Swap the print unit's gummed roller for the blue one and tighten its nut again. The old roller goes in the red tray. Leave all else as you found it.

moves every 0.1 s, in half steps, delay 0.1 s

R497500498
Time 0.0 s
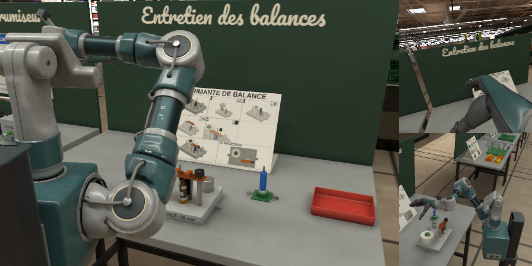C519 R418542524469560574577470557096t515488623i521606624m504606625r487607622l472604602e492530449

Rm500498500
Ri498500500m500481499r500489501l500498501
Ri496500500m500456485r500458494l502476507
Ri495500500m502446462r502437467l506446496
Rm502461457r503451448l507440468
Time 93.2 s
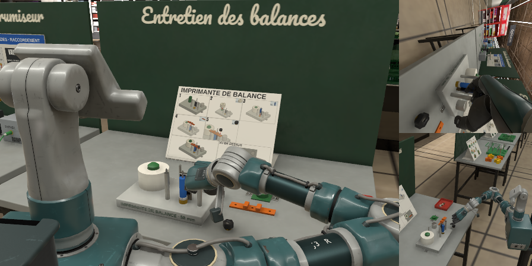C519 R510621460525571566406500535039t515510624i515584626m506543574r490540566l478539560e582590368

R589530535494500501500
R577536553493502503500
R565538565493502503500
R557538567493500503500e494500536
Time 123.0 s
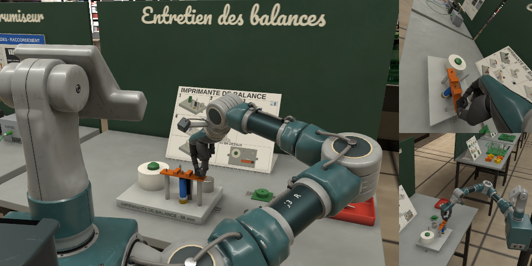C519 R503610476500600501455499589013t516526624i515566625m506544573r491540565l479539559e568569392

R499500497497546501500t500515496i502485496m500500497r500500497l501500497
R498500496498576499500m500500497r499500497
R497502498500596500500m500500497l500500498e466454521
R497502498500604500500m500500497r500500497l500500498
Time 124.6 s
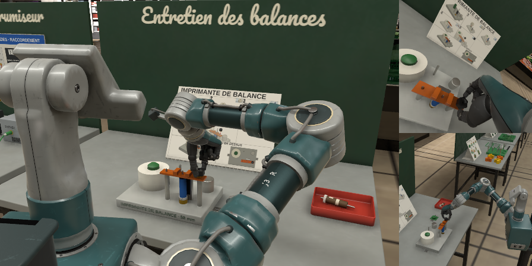C519 R503610476500600500541500591019t514523624i515570626m506544567r490540559l478539553e555557401

R497496498502394501500t501506500i500494500r500501507l500500506
R498498499502402501500i500494500
R497498501503416502500t501505500i500494500e524536484
R497500501503448502500t500502500i500499499
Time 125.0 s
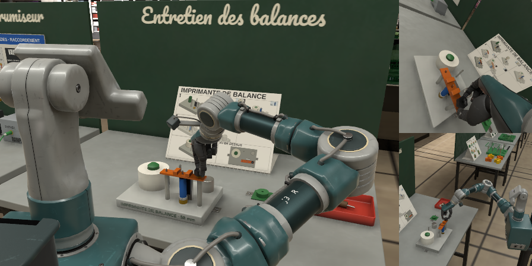C519 R503610476500600499469501595014t515526625i515568626m506544574r490541566l478539560e566566393

R498500499t500505499i501493498m500500499r500500499l500500499
Rt500511497i502488497m500500497r500500497l501500497
R497500498500508500500t500515496i502484496
R497500498499540502500m500500497r500500497l501501497
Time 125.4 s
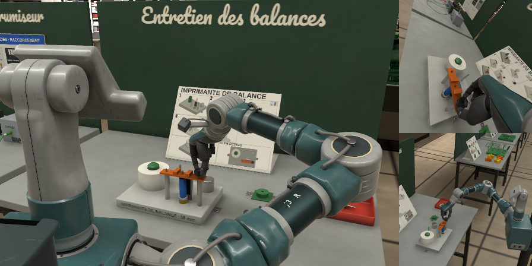C519 R503610476500600500455499589013t516527624i516566625m507544572r490541564l479539558e568568392

R497500498497574501500t500515496m500500497r500500497
R497502498498592499500m500500497l500500498
R497502498498602499500m500500497r500500497l500500498e453452534
R497502498500608500500
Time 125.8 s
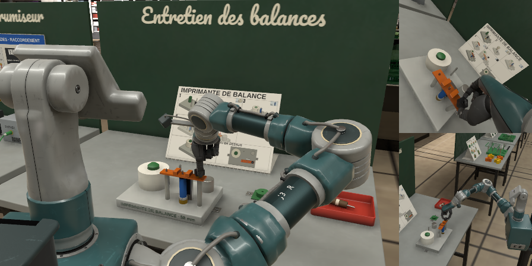C519 R503610476499600500507500600012t514527624i515566625m507544569r490541561l479540555e564563394

R498502499500612500500t503515496m500500497r500500497l500501498e423458555
R498502499498614499500
R498502499498616499500t504514496i502486496m500500497r499501498l500501498
R497502498498590499500e427490549
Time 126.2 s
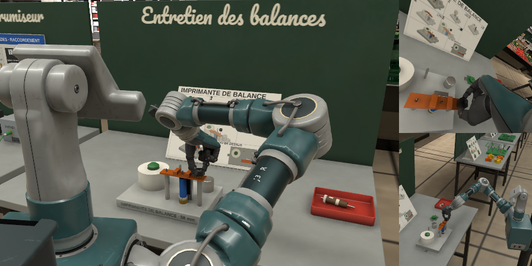C519 R503610476499600501578500563013t514527624i515566625m507544565r490541558l479541553e549554404

R497502498498546499500
Rt504515496m500501498r500501499l500501499
hold
hold
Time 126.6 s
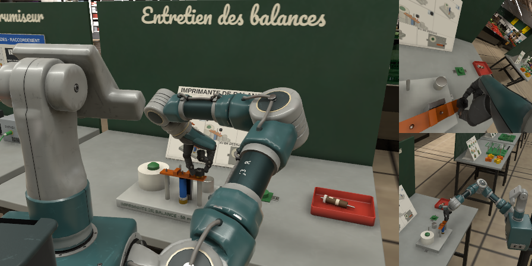C519 R503610476500600501593499536013t514527624i515565625m507545563r490542557l478542551e540553410

R498500499t502508498i501493498
R498498499498492499500t499500500i500499500m500499501
R498498499500454500500t500499500i500501500
R497498498500412500500t500499500i500502500
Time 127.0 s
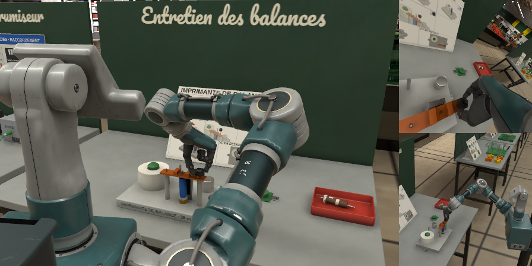C519 R503610476501600500591499542015t514525624i515566626m507544563r490542556l478542551e540553410

R498498496500390500500t500498500i500502500e586520443
R499498497500386500500t499498500i500502500
R497496498502388501500t500496500i500505500m500500504r500499504l500498503
R497498498502390501500t501503500i500497500m499500511r500498510l501497509e567548450
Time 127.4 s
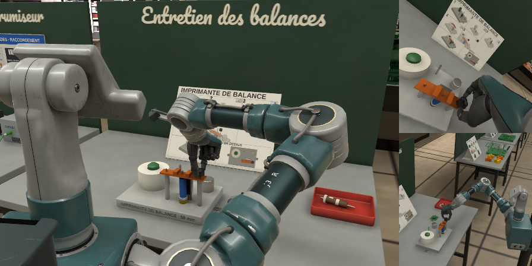C519 R503610476500600499535501594018t514523624i515569626m507544563r490542556l478542551e556557400

R498498499502396501500t501506500i500494500
R498496499502404501500
R498498499503424502500t500505500i500499500m500500502e522534488
R498500499503460502500t500504499i501493498
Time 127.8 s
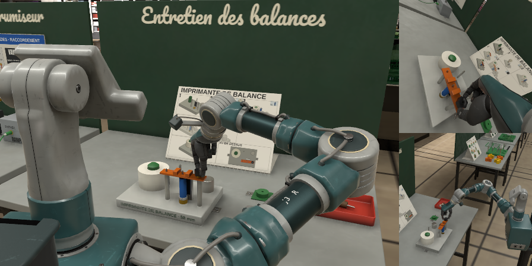C519 R503610476500600499464501593014t515526625i515568626m506544574r490540566l479539560e566566393

R498502499t500509498i502488497m500500497r500500497l500500498
Rt500510497i502487497l501500497
R497500498500518500500t499506498i501492498m500500497r500500497
R497500498498552499500m500500497r500500497l501500497
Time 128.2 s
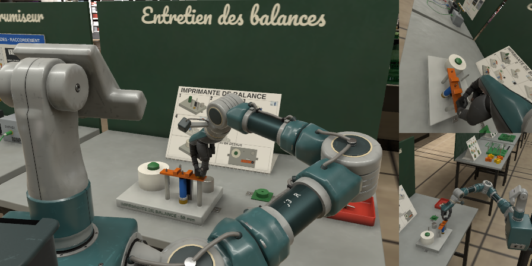C519 R503610476499600500456499590013t516527624i515566626m506544571r490540563l479539557e568568392

R497500498498580499500m500500497r500500497
R497502498500596500500t501506499m500500497r500500497l500500498e465456523
R498502496500604500500t502509498i501491498m500500497l500501498
R497500498500610500500t503511498i501490498m500500497r500501498l500501498e431454549
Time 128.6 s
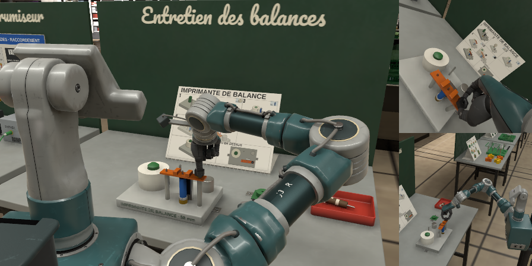C519 R503610476500600500513500599013t514527624i516566625m506544568r490540560l479539555e563562394

R498502499497614501500t503511497i501488497m500500497r500501498l500501498
R498502499498614499500t503513497i502487497r500501498l500501498
R497502498498612499500t502512497i501489497e412482558
R497500498498578499500t501505499i501496499r499500500l500500501
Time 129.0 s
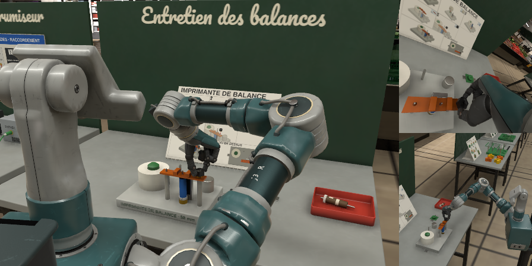C519 R503610476500600501582500558013t514526624i516565625m506544564r490541558l479541552e548554405

R497498498498530499500t501500500i500501500m500500501r500500501
R499498497498470499500t501499500i500501500
R498498499500418500500t501498500i500502500
R499498497500392500500t500498500i500502500e584518446
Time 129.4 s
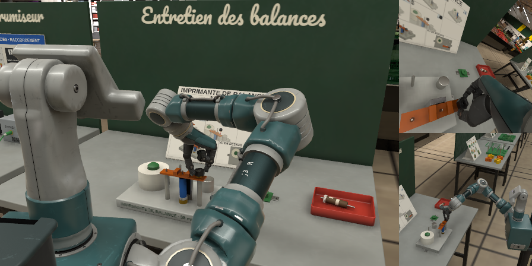C519 R503610476500600500585500553016t514525624i515567626m506544565r490541558l478541553e542553409

R498498496500386500500t500496500i500505500m500500501r500500501
R497498498502388501500t500496500m500500504r500500503l500500502
R497498498502390501500t501502500i500498500m500500509r500499507l501498506e568546448
R498498499503394499500t501506500i500494500
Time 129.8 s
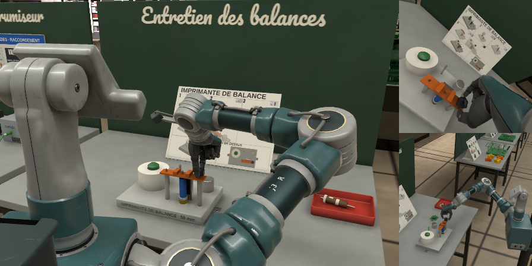C519 R503610476500600499520501598022t514521624i515572626m506544568r490541561l478540555e559559398

R498496499503402499500l500499504
R498498499502418501500t500505500i500494500
R497500501501452503500t500499500i500497499
R497502498t500505499i501492498m500500499l500500499
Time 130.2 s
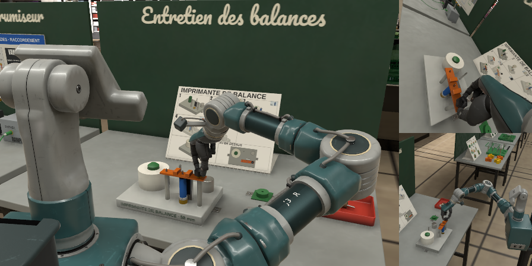C519 R503610476500600500457500590014t515526624i515568626m506544574r490540566l479539560e567567392

Rt500510498i501489497m500500497r500500497l501500497
R498500496500512500500t500507498i501493498e499492497
R497502498500544500500m500500497r500500497l501501497
R497502498500574500500t501505499m500500497r500500497l501500497
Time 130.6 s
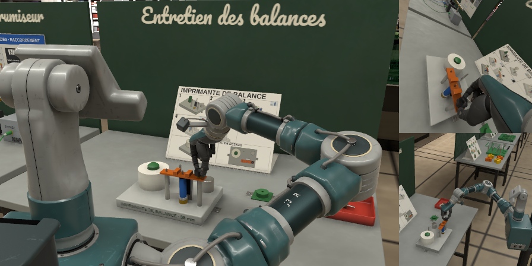C519 R503610476500600500461500592013t515527624i515567625m506544571r490540563l479539557e567568392

R497500498500594500500t502507499m500500497r500500497l500500498e466456521
R497500498498604499500t502508498i501491498m500500497r500500497l500500498
R497502498498610499500t502510498i501489498m500500497r500501497l500501498
R497502498500614500500t502511497i501488497m500500497e423460555
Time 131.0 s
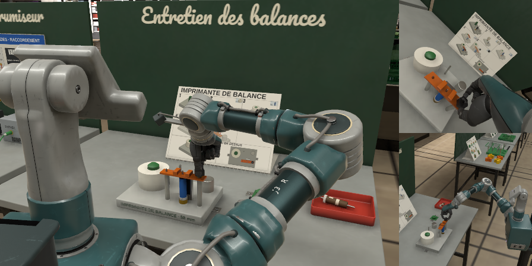C519 R503610476500600500529500596013t514527624i515567625m506544568r491540559l479539554e561559396

R497502498500614500500t503513497i502487496m500500497l500501498
R497502501498614499500r499501499e409480561
R497500501498586499500t502506499i501494499m500500499l500500499
R496498500498542499500t500501500i499501501m500500502r500500501l500499501
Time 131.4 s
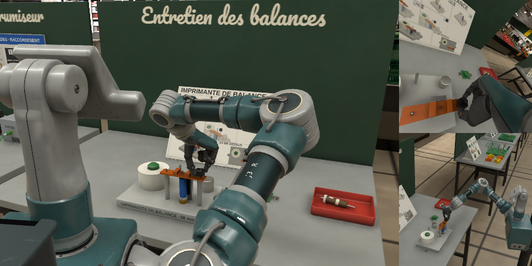C519 R503610476500600501589500545013t513527624i516566625m507544564r490541557l479541552e544553407

R498498499498482499500t501499500i500501500m500500502
R498498499500428500500t501498500i500501500e553504465
R499498497501396498500t501498500i500502500
R499498494503388499500t500497500i500503500
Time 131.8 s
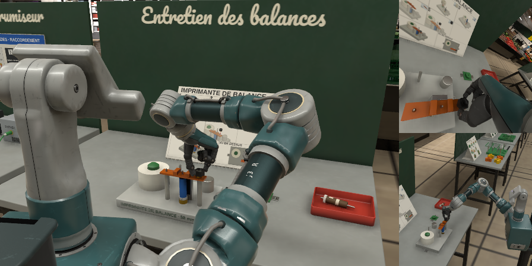C519 R503610476500600500576500566016t514524624i515568626m507544566r490541559l478540553e545553407

R498498496502388501500t500496500i500503500e581538442
R498496499502388501500t501498500i500503500m500500503r500500502l501500502
R497496501503394499500t502505500i500494500m500500508r500499508l500500507
R498498499503402499500t501505500i500494500
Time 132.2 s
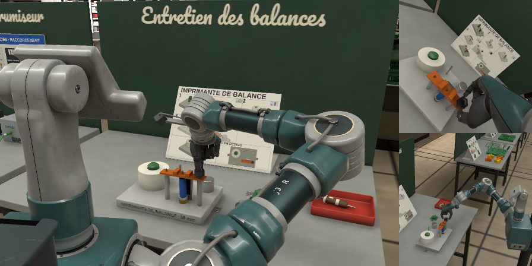C519 R503610476500600500504500600021t514522624i515572626m507544568r491541560l479539554e561560395

R498498499502412501500t501505500i500494499l500500504e527538484
R498500499502446501500t500501500i500498499
R497500498502480501500t500504499i501492498r500501499
Rt500509498i501488497m500500497r500500497l500500497
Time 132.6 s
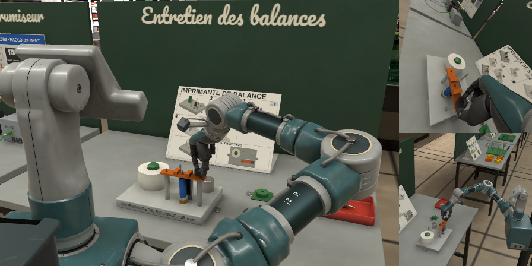C519 R503610476500600500455500589015t515526624i515568625m507544574r491540566l479539560e567567392

R498500499499506502500t500507498i501490498l501500497
R498500499499536502500t500505499i501492499m500500497r500500497
R498500496500570500500i501493499m500500497r500500497l501500498
R496500495498592499500m500500497l500500498
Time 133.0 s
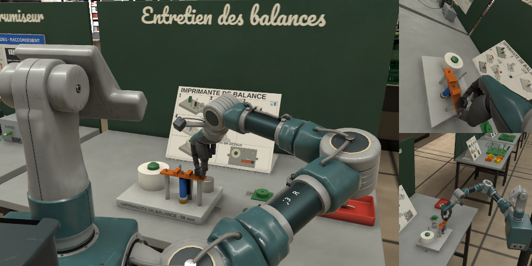C519 R503610476499600500471500596014t515526624i515566626m507544571r491540563l479539557e567566392

R497502498498602499500t501507499i501491498m500500497r499500497l500500498e453452534
R497502498498608499500t502508498i501489497m500500497l500500498
R497502498498612499500t503510498i502488497m500500497r500501497l500501498e424456554
R497502498498614499500t503512497i502487496m500500497l500501498
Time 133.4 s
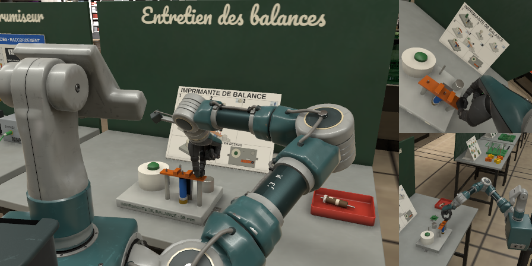C519 R503610476499600500544500590013t514527624i515566626m507544566r490540560l479540554e558557398

R497502498498616499500t503514497i502486496m500500497r500501498l500501498
R497502498498594499500m500501498e424490549
R497502498499550497500r499501499l500501499
Rl500501499
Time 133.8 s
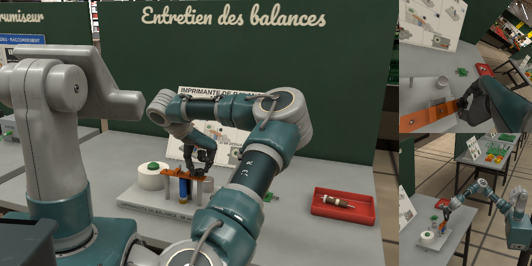C519 R503610476500600501592500538013t514526624i515565625m507545563r490541557l478541552e541552409

hold
Rr500501499
R496500500t501508498i501493498
Rt500501500i500499500r500499500
R496498500499478502500t500499500i500501500r500499501
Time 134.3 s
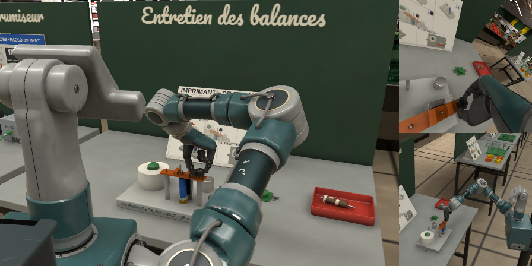C519 R503610476501600501593499536014t514526624i515565625m507545563r490542556l478542551e539552410

R498498499499436502500t500498500i500501500
R499498497500402500500t500498500i500501500e579514450
R500498496503388499500t500497500i500502500
R498496496503386499500t500495500i500505500m500499504r500500502l500499501e584536442
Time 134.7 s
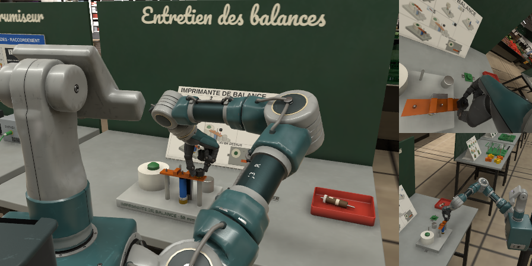C519 R503610476500600500572501570017t514524624i515568626m507545563r490541557l478542551e548553404

R497498498503388499500t500497500m500498507r500499504l501498505
R497498498502392501500t501506500i501494500m499499510r500499509l501498508
R498498499502400501500t501506500i500494500e545546467
R500496500502408501500t501506500i500494500
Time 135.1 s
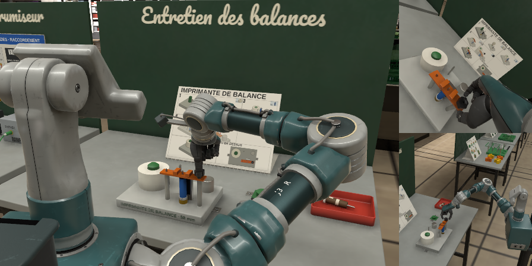C519 R503610476500600499498501600020t514522624i515571626m507543570r490540562l479539556e564562394

R498498499502438501500t500504500i500499499
R498502499502474501500t500504499i501493498r500500499
Rt500509498i502488497m500500498r500500497l500500498
R497500498500502500500t500513496i502484496m500500497
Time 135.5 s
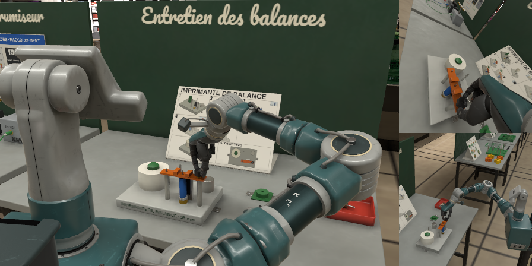C519 R503610476500600500455500589014t515527625i515568625m506544574r490540566l479539559e567568392

R497500498500530500500m500500497r500500497l501500497
R498502496500566500500t501513496m500500497r500500497
R498502496499588502500m500500497r500500497l501501498e473456513
R497502498497600501500t502513497m500500497r500500497l500500498
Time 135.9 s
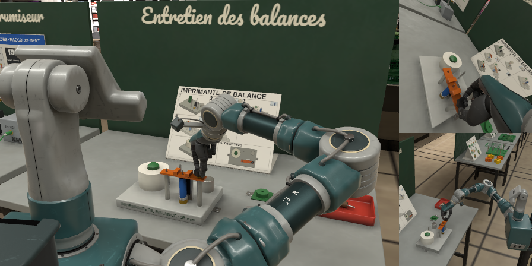C519 R503610476500600500476500597012t514527624i515566625m506544570r490540562l479539556e566565392

R497502498498608499500
R497502498498612499500m500500497r500501497l500500498e425458555
R498502499498614499500
R498502499498616499500m500500497r500501498l500501498e409476561
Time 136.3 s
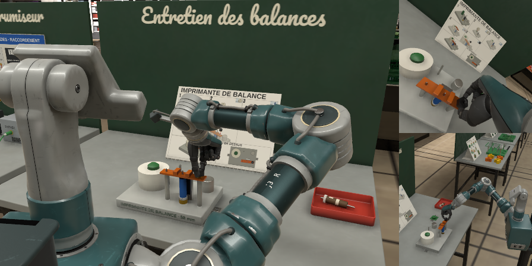C519 R503610476499600500549500587012t514527624i515566625m506544567r490540559l479540554e555555400

R497502498498602499500t502509498i502491498m500500499
R497500498498560499500t501503500i500498500m500500501r500500501l500500501
R497498498498506499500t501500500i500501500
R499500497498448499500t501499500i500501500e537500476
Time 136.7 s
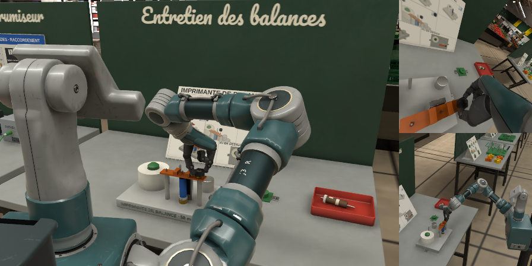C519 R503610476500600501593500537013t513526624i515566626m506544565r490541558l478540552e540552410

R499500497500406500500t501498500i500502500
R499498497501388498500t500497500i500502500
R498498496501386498500t500496500i500505500m500500502r500500502l500500501e584536442
R497496498503388499500m500500505l501499504
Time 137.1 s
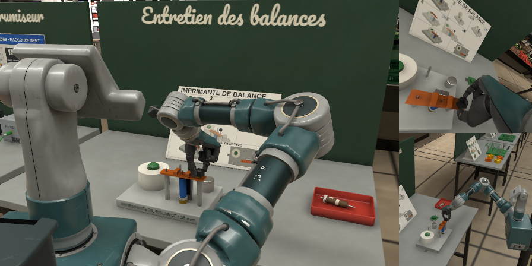C519 R503610476500600500559500581017t514524624i515569626m506544566r490541559l478540553e552555402

R497496498502392501500t501505500i500495500m500500508r500500507l501499506
R498498499502398501500i500494500e547544466
R500498500502406501500i500493500
R498498499502432501500t500504500i500498499
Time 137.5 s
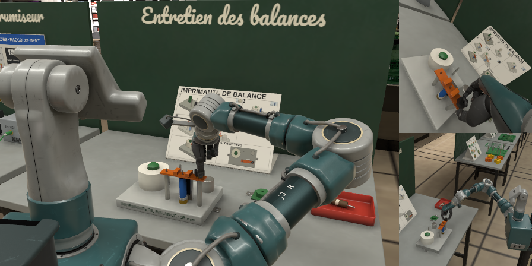C519 R503610476500600499484501599015t515526624i515569626m506543573r490540565l479539559e565563393

R497500501502468501500t500504499i501493498
R497500498t501509498i502488497m500500497r500500497l500500498
Ri502488497
R497500498499522502500t500506499i501493499m500500497r500500497l501500497
